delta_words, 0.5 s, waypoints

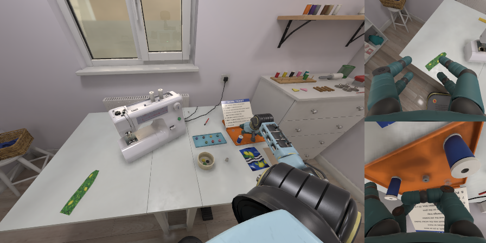R 421 571 576, 10 85 52, -98 0 20, 54, tips 18 -92 115, 19 -21 84, -19 14 131, -19 -14 131. L -478 294 99, -41 77 50, 77 0 63, 51, tips 19 34 131, 19 -33 131, -19 -33 131, -19 33 131. Base. Head -34 40. Camera 1374, 0 65 76, 100 0 0

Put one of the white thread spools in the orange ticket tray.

R left 1 up 15 away 1 cw 1 tipleft 1 close 2t500514507i500517521m500507500r500493500 L right 0 tipaway 0 close 1t500500500i500499500m500500500r500500500
